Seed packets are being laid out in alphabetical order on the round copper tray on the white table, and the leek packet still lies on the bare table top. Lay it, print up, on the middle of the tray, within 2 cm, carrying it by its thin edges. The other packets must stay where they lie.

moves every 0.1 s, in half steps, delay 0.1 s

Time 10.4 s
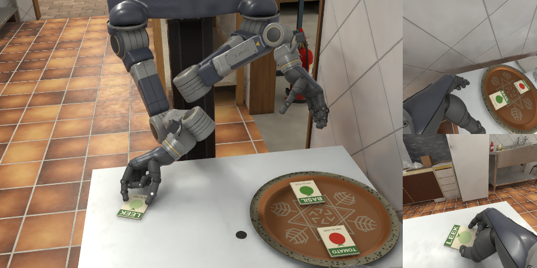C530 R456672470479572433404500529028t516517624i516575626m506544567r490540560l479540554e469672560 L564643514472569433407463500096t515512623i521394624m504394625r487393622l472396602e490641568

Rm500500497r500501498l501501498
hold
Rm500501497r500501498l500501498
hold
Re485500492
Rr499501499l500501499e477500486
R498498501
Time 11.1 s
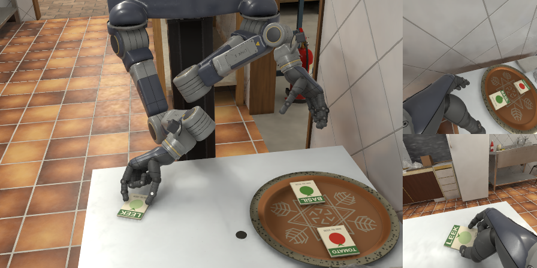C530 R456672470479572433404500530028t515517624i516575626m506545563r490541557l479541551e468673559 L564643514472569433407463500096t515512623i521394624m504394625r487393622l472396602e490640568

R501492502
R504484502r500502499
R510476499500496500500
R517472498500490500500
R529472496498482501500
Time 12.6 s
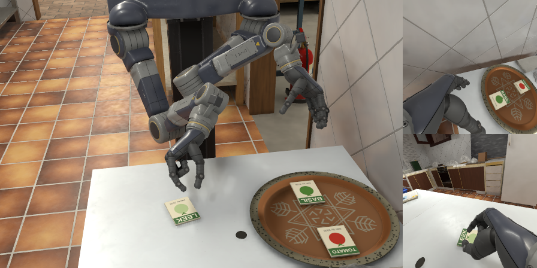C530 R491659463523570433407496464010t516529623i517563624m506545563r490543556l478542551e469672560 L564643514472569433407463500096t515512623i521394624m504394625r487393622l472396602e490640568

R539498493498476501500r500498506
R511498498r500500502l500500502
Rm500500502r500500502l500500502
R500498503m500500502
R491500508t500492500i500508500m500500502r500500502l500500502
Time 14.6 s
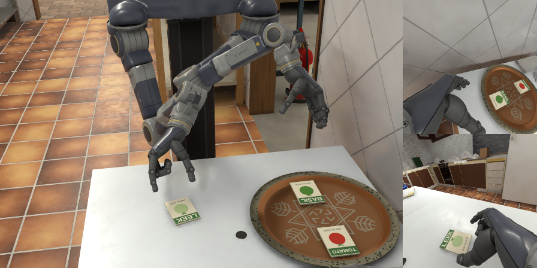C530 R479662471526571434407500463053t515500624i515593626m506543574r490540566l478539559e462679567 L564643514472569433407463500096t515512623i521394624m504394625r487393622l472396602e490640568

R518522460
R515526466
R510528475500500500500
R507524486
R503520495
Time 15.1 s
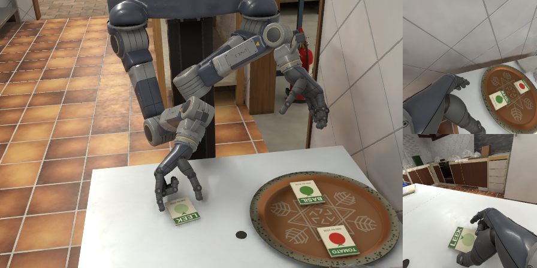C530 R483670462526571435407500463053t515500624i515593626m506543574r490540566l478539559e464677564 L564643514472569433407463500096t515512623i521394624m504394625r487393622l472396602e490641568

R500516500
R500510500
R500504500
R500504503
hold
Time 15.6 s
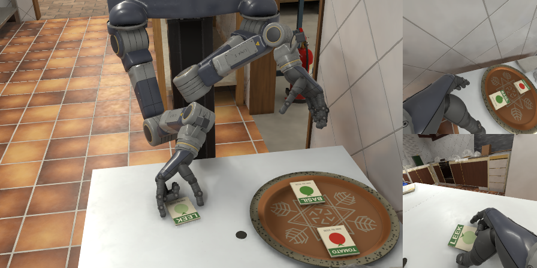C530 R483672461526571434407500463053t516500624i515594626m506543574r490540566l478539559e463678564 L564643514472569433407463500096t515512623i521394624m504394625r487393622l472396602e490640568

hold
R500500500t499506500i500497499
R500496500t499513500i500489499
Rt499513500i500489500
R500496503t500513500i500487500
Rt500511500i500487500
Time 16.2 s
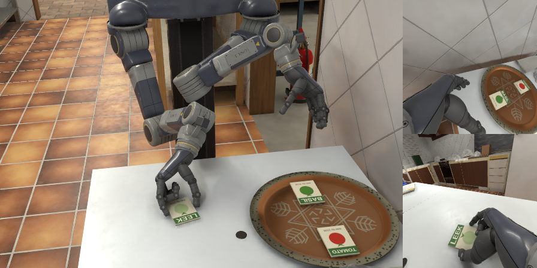C530 R483672461526571435407500463036t515512624i515583625m506543574r490540566l478539559e463677564 L564643514472569433407463500096t515512623i521394624m504394625r487393622l472396602e490641568

R500496503t499500500i500498500
Rt499506499i500493499m500500498r500500499l500500499
Rt499508499i500492499m500500497r500500497l501500497
Rt500510499i501490499m500500497
Rt500510499i501490499m500500497r500500497
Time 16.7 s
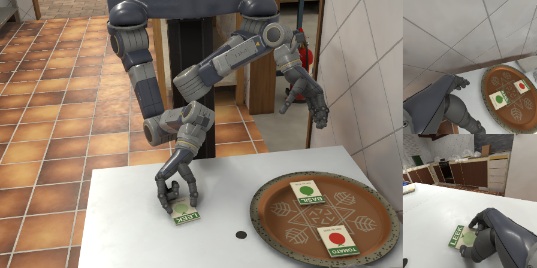C530 R483672461526571434407500463027t516517624i515576625m506543572r490540564l479539557e463677564 L564643514472569433407463500096t515512623i521394624m504394625r487393622l472396602e490640568

Rt500511498i501489498m500500497r500500497l500500498
R501498502t500512498i501487498m500500497l500500498
Rt500513498m500500497r500500497l500501498
hold
Rm500500497r500501497l500501498
hold
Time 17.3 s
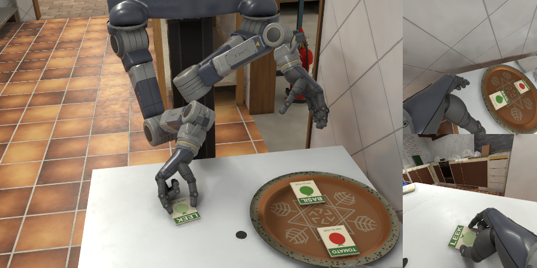C530 R483672461526571435407500463027t516517624i516576625m506543566r490540559l479540554e463677564 L564643514472569433407463500096t515512623i521394624m504394625r487393622l472396602e490641568

hold
Rm500501498r500501498l500501498e491498492
Re482498489
Re481498487
R498496501m500501499r499502499
R500490500
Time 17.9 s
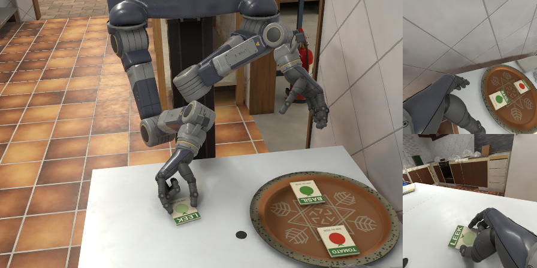C530 R483672461526571435407500463028t515517624i516576625m506544564r490541556l478542551e460677562 L564643514472569433407463500096t515512623i521394624m504394625r487393622l472396602e490640568

R504482502500498500500
R508476501498494501500
R518470500498488501500
R533466498498480501500
R550466493497472503500
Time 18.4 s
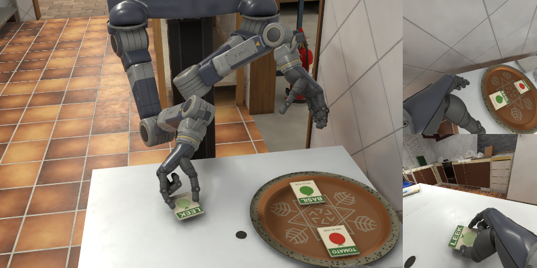C530 R486667461529571436409499459028t515517624i516576625m506545563r490543556l478542551e461676560 L564643514472569433407463500096t515512623i521394624m504394625r487393622l472396602e490640568

R566472490496466501500e501488483
R574478491496462501500
R577482491494462502500
R581488490496462501500
R580492488496462501500
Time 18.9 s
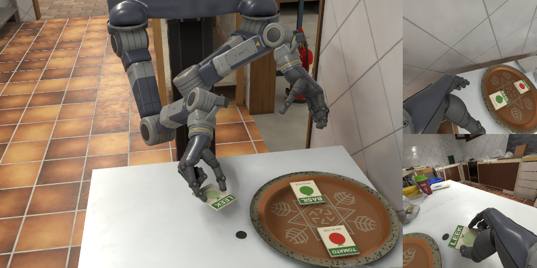C530 R505660459547569445427496432028t515517624i516576625m506545563r490543556l478542551e462673556 L564643514472569433407463500096t515512623i521394624m504394625r487393622l472396602e490640568

R579494489495462504500
R580496488494462502500
R580500488496462501500
R580502488496462501500
R580502488496462501500
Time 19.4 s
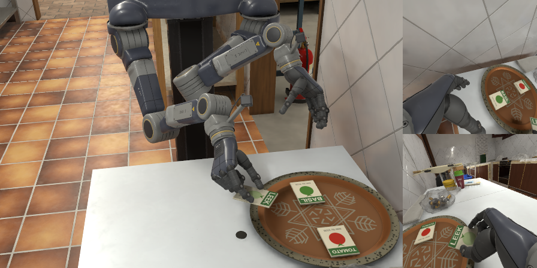C530 R528659456562569463456491410028t515517624i516576625m506545563r490543556l478542551e466667552 L564643514472569433407463500096t515512623i521394624m504394625r487393622l472396602e490640568

R580504488496462501500
R580506488496462501500
R580510488497462503500
R574512488497464503500
R565512489496470501500
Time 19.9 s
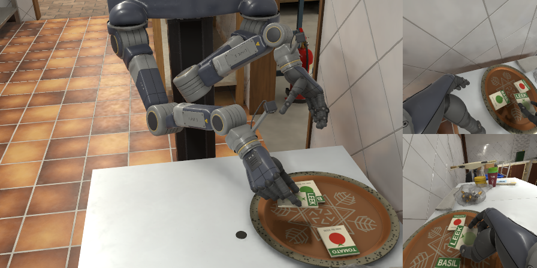C530 R554661453570570488496487401028t515517624i516576625m506545563r490543556l478542551e472653543 L564643514472569433407463500096t515512623i521394624m504394625r487393622l472396602e490641568

R550512493496476501500
R533510498497484500500
R517506498499492498500e506470489
R506502500500496500500
hold
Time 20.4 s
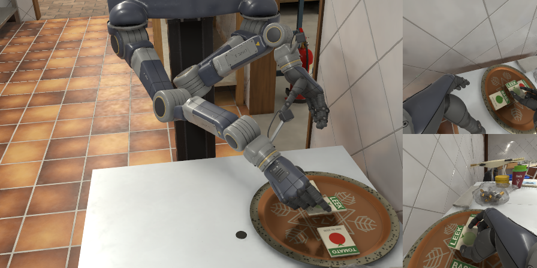C530 R564664452571570498512485402028t515517624i516576625m506545563r490543556l478542551e476643540 L564643514472569433407463500096t515512623i521394624m504394625r487393622l472396602e490641568

hold
hold
hold
R498508504
R498516507
R498520507
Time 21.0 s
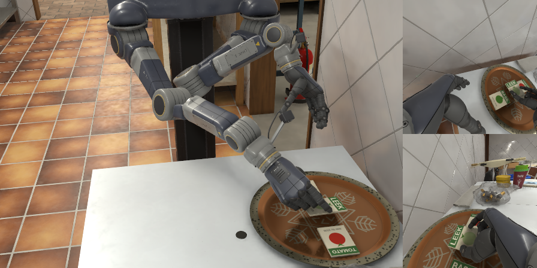C530 R564665452571570498513485402028t515517624i516576625m506545563r490543556l478542551e476644540 L564643514472569433407463500096t515512623i521394624m504394625r487393622l472396602e490640568

R498518504
R498514504497502500500
R498508504
R500504503500500500500
hold
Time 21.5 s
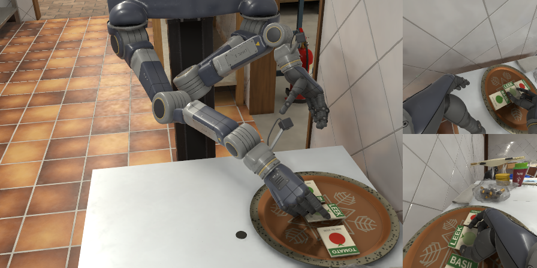C530 R564669452571570497512484402028t515517624i516576625m506545563r490543556l478542551e476646541 L564643514472569433407463500096t515512623i521394624m504394625r487393622l472396602e490640568

hold
R500498503
R500494503t500509499i500491499m500499502r500499502l500499501
R500488503t500501500i500499500m500500506r500498506l500499503
R498480504t500496500i500505500m500499510l501497506
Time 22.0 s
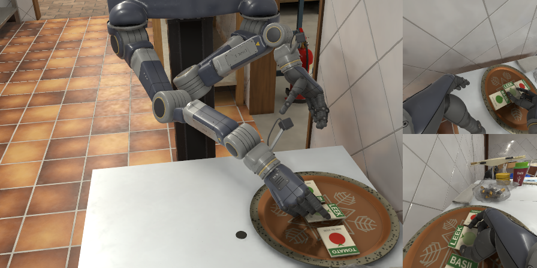C530 R564669452571570498512485402028t515517624i515576625m506545563r490543556l478541551e476645541 L564643514472569433407463500096t515512623i521394624m504394625r487393622l472396602e490641568

R494466505t500495500i500506500m500499509r500499508l501498507
R491450508
R478436514r500499503e476506491
R462430523r500500501l500500501
R444436536
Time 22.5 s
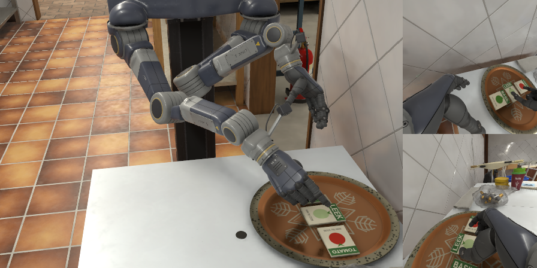C530 R562658453571570497512484402035t515513624i515581626m506543574r490540565l479539559e473646540 L564643514472569433407463500096t515512623i521394624m504394625r487393622l472396602e490640568

R429448544
R429464544i500499500
R438478539
R454490530
R469496519
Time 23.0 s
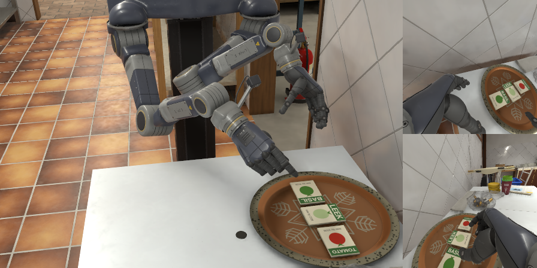C530 R543646464571570497511484402035t515512624i515581626m506543574r490540566l478539559e460659542 L564643514472569433407463500096t515512623i521394624m504394625r487393622l472396602e490640568

R484498509
R495500504
hold
hold
R500498503
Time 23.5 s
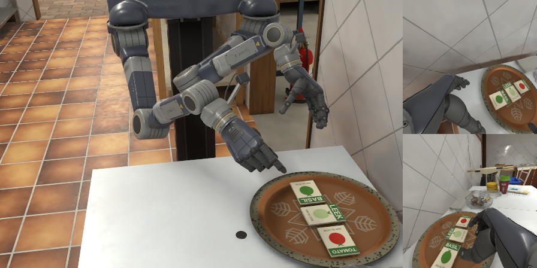C530 R540646466571570497512484402035t515512624i515581626m506543574r490540566l478539559e459660543 L564643514472569433407463500096t515512623i521394624m504394625r487393622l472396602e490640568

hold
hold
hold
hold
hold
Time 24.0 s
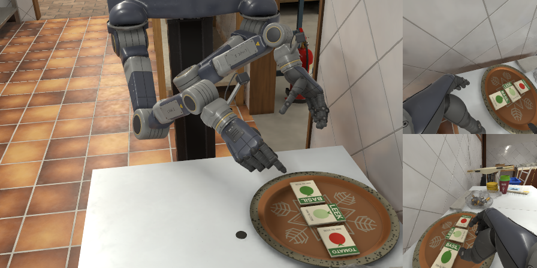C530 R540646466571570497512484402035t515512624i515581626m506543574r490540566l478539559e459660543 L564643514472569433407463500096t515512623i521394624m504394625r487393622l472396602e490640568

done
